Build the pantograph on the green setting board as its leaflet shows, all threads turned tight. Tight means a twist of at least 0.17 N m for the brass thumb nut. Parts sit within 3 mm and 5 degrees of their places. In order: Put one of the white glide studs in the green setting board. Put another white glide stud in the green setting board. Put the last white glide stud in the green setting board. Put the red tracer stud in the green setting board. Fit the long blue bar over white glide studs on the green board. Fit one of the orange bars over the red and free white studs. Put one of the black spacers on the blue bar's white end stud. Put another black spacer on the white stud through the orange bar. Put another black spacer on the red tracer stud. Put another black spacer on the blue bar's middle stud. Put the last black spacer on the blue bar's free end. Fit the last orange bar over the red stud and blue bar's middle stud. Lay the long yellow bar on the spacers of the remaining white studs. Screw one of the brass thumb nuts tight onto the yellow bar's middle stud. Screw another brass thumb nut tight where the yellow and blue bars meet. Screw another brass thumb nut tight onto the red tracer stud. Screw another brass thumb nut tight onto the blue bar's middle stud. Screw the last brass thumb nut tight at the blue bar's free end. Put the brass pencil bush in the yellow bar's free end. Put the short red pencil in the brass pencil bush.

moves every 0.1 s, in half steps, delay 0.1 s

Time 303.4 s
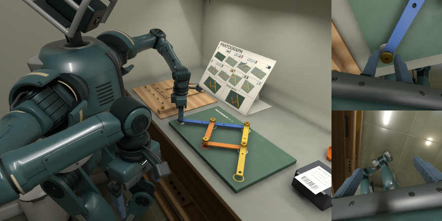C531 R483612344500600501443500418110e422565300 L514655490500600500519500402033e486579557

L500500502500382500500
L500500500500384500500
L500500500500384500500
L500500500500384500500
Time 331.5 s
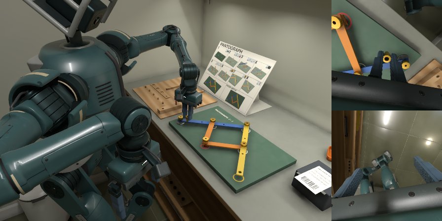C531 R483612344500600500443500418110e422565300 L522645469500600501423499564016e507572540

L565502385498478500500
L566502385498478498500
L566502387498480498500
L566504387498480498500e531504381
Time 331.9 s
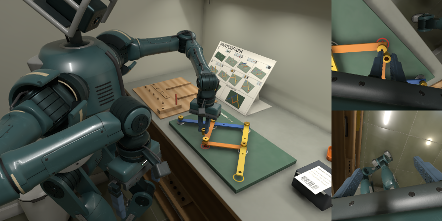C531 R483612344500600500443500418110e422565300 L536645444499600501413499550016e522573516

L566506385498478500500
L568508387500478498500
L563510394500480498500
L555512409498484498500
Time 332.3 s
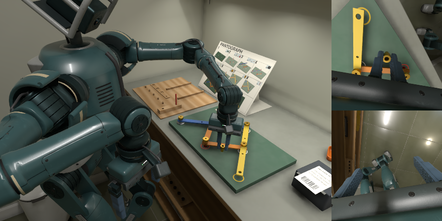C531 R483612344500600500443500418110e422565300 L550646419499600501406499535016e526576488

L543516434498488498500
L531518456498492498500
L519514479
L509506493500498498500
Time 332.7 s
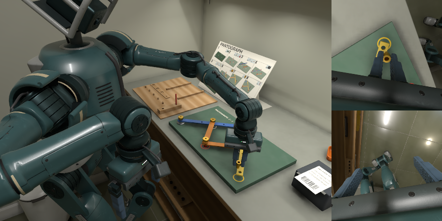C531 R483612344500600500443500418110e422565300 L559649402499600500403499525016e523581467

hold
hold
hold
hold
hold
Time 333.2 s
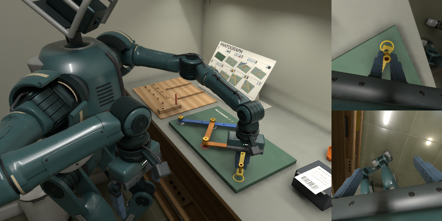C531 R483612344500600501443500418110e422565300 L560650402500600500403500524016e522581465

L502504500
L502510500502500500500
L502512500
L502510500
L500508500
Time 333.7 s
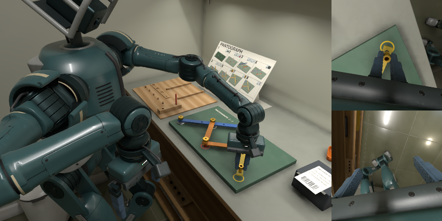C531 R483612344500600501443500418110e422565300 L561652402499600501403499524016e522582464

L500510500
L500512500
L500512500
L500510500
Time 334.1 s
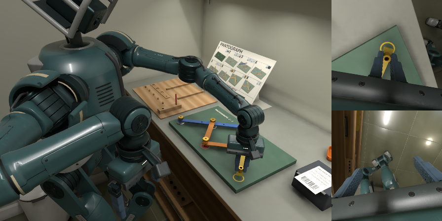C531 R483612344500600501443500418110e422565300 L561654402499600501403499524016e521583464

L500510500
hold
hold
hold
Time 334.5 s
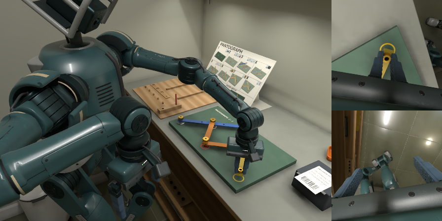C531 R483612344500600501443500418110e422565300 L561656402499600501403499524016e521585463

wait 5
L500500500500500500511
hold
hold
hold
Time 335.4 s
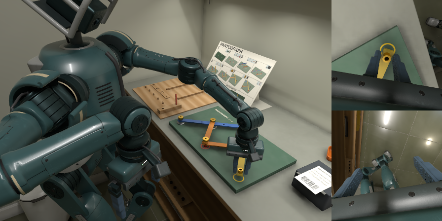C531 R483612344500600501443500418110e422565300 L561656402499600501403499524027e521585463

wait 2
L500476500500500500490
L497450506
L487438534500492500500
L473440569500484500500
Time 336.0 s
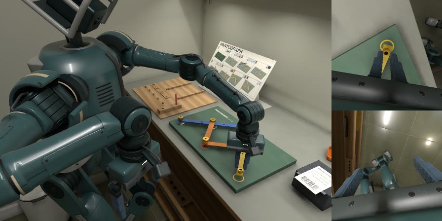C531 R483612344500600501443500418110e422565300 L560649403500600501403499524017e522582465

Re500500500 L462452599500478500500e523462627
L456466617500474502500e511468639
L451476622500472502500e497478635
Re498496500 L451484622502472502500e484484631
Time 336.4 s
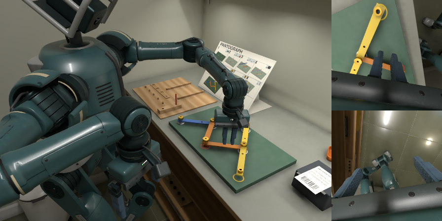C531 R483612344500600501443501418110e422565300 L552639424500600500400500507017e526574491

L450490626502470502500e472490627
Re500496502 L450492626502470502500e460492625
Re502506500 L450494626500470502500e449492622
L450498624500470502500
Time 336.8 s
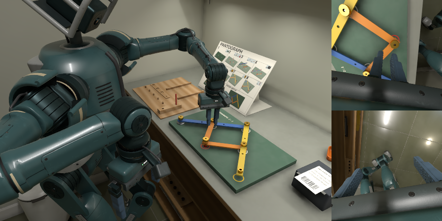C531 R483612344500600501443500418110e422564300 L541636451500600500401500485017e520571519

L450498624502470502500
L451502622502470502500
L450504624500470500500
L450504624500472500500
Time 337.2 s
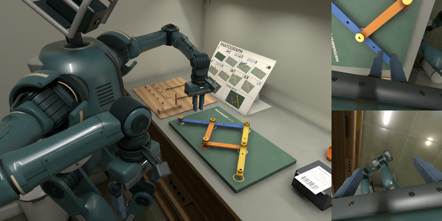C531 R483612344500600501443501418110e422565300 L531636478500600500407500463017e503571544

L450504624502472502500
L453506622502470502500
L453508620500470500500
L453510620500472500500
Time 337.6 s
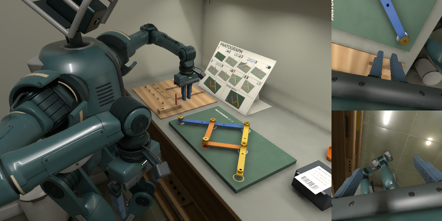C531 R483612344500600501443501418110e422565300 L520637505500600500417500444017e476574562

L457512607500476500500e378512517
L464514588502480502500e406512508
L476516561502486502500
L486518538502492500500
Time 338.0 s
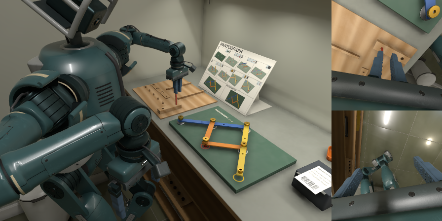C531 R483612344500600501443500418110e422565300 L511640528500600500429500430017e447576567

L493512519500496500500
L499504506500498500500
L500500500
hold
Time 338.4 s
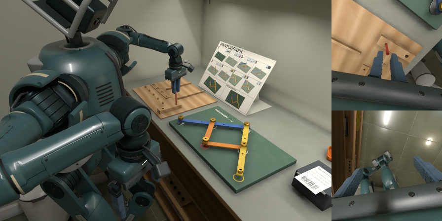C531 R483612344500600501443500418110e422565300 L510641531500600501430500428017e445576567

L500504500
L500524500
L502546500
L502548500
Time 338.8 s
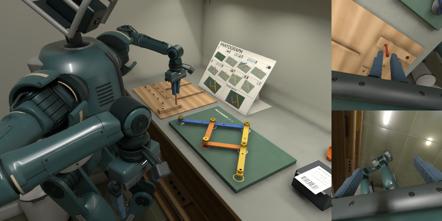C531 R483612344500600501443500418110e422565300 L510645531500600501430501428017e445576567

L500542498
L500530500
L500520500
L500510500
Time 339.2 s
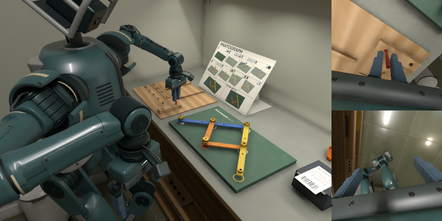C531 R483612344500600501443500418110e422565300 L510653531500600501430501428017e448575567

hold
hold
hold
L500498500500500500483
hold
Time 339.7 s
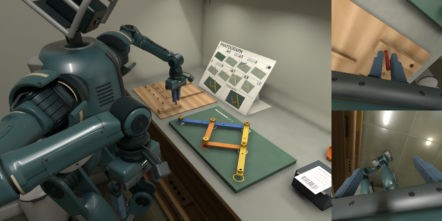C531 R483612344500600501443500418110e422565300 L510654531500600501430501428016e449575567

L500500498
hold
L498488498
L498462498e484508500
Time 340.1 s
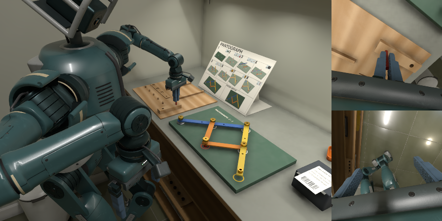C531 R483612344500600501443500418110e422565300 L510654531500600501430501428006e449575567

L504440486500502500500
L513428466500504500500
L527438433500508500500
L539460403500512500500
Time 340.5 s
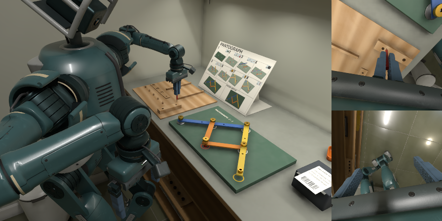C531 R483612344500600501443500418110e422565300 L512640525500600501429501430006e448576567

L546476386500514502500
L549484378500514502500
L549490378500514500500e638484447
Re498496500 L548492376498514498500e632480431
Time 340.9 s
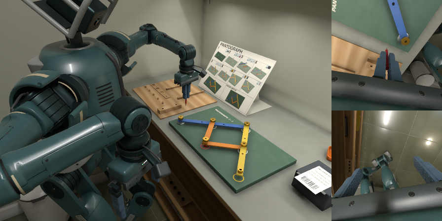C531 R483612344500600500443500418110e422565300 L524635496499600501421500439006e484573559

L548494376498514498500e619484421
L549496378498514500500e609486408
L550498376498514500500
L550500376498514498500
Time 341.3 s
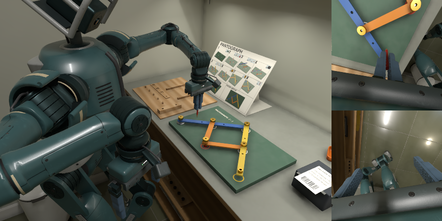C531 R483612344500600500443500418110e422565300 L533634472500600500416500446006e503570544

L550502376498516500500
L550502374498516500500
L552502374498516498500
L552504376498514498500e538504374
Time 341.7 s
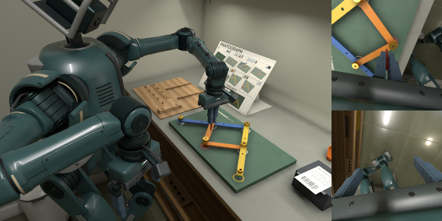C531 R483612344500600500443500418110e422565300 L544635444499600500410499457006e520570519

L552506376498514498500e527506369
L552510376498516498500e515510365
Re500504500 L548512386498514498500e500514370
L544512402498512498500e492512383
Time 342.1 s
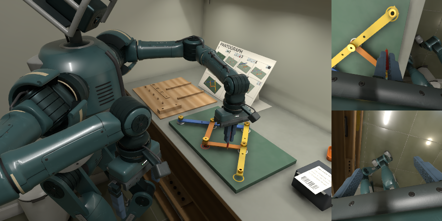C531 R483612344500600500443500418110e422564300 L554636417499600499406499467006e526572490

L534514426498508498500
L526516451498506498500
L516514476
L509506493
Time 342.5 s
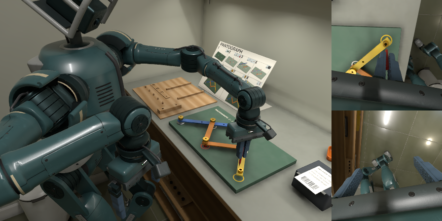C531 R483612344500600500443500418110e422565300 L560640402499600499404499473006e524575469

L504502501
hold
hold
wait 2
L502504500
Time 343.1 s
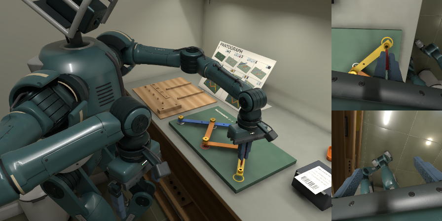C531 R483612344500600501443500418110e422565300 L561640402500600499404500473006e523576467

L502510498
L500512498
L500510500
L500510500
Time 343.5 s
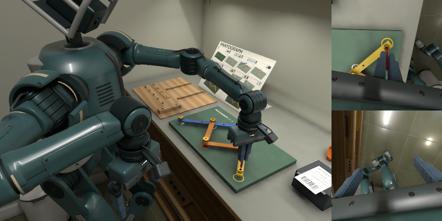C531 R483612344500600501443500418110e422565300 L561642401500600499404499473006e523577467

L502510500
L502512500
L500512500
L500510500
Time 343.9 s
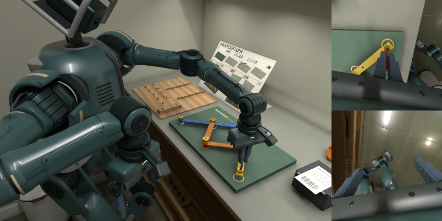C531 R483612344500600501443500418110e422565300 L561644401500600499404499473006e523578466

L500510500
L500510500
L500510500
L500510500
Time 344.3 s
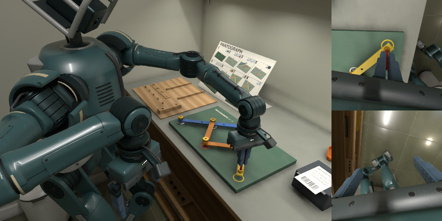C531 R483612344500600501443500418110e422565300 L561647402500600499404499473006e523579466

L500512500
L500512500
L500512500
L500510500
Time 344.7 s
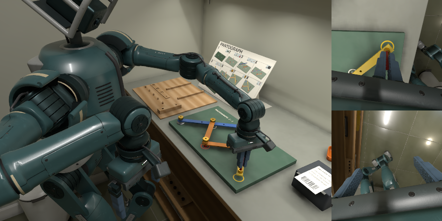C531 R483612344500600501443500418110e422565300 L561649401500600499404499472006e522581466

L502510500
L502510500
L502510500
hold
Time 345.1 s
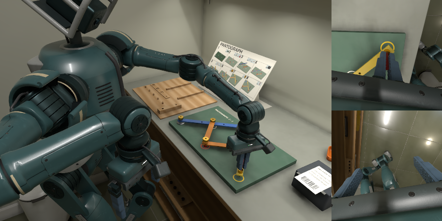C531 R483612344500600501443500418110e422565300 L561651402499600499404499472006e522582465

L502504500
L500500500
L500500500500500500500
hold
hold
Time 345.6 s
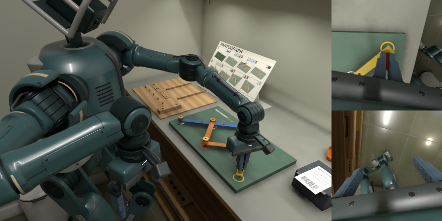C531 R483612344500600501443500418110e422565300 L561652402500600499404499473006e522582465

hold
hold
L500500500500500500517
hold
hold
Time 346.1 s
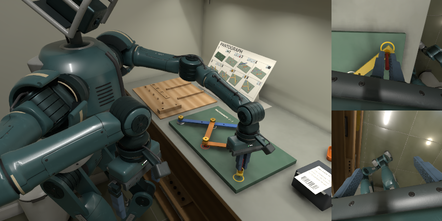C531 R483612344500600501443500418110e422565300 L561652402499600499404499473020e522583465

hold
hold
hold
L500480500
L500456500
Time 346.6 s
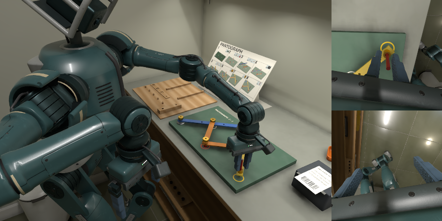C531 R483612344500600501443500418110e422565300 L561651402499600499404499473023e522583465

L500432500
L497418504
L481410515
L463418529e514452553
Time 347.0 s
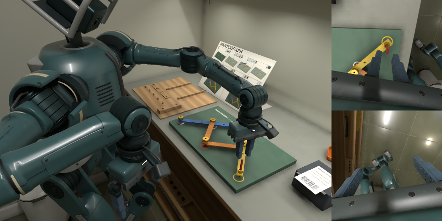C531 R483612344500600501443500418110e422565300 L560635402500600499404499472023e523576468

L451450539e512464567
L447484542e510484566
L456506534e506500550
L470512522e504504529
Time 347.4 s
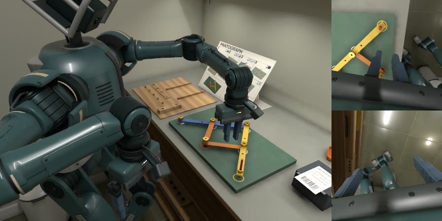C531 R483612344500600501443500418110e422565300 L550626410500600498404500472023e526568481

L486512510e500502516
hold
hold
L500498500
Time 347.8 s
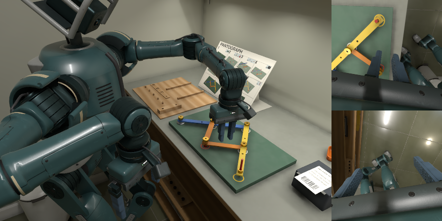C531 R483612344500600501443500418110e422565300 L548628412500600498404499472023e526569485

hold
hold
hold
hold
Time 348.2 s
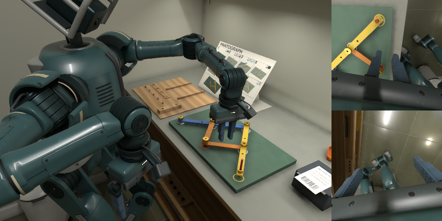C531 R483612344500600501443500418110e422565300 L548628412499600499404499472023e526569485

hold
hold
hold
hold
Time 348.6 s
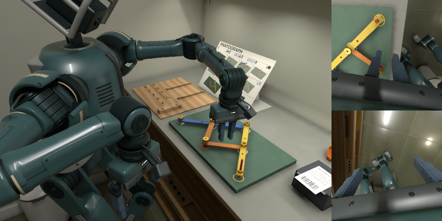C531 R483612344500600501443500418110e422565300 L548628412499600499404499472023e526569485

done
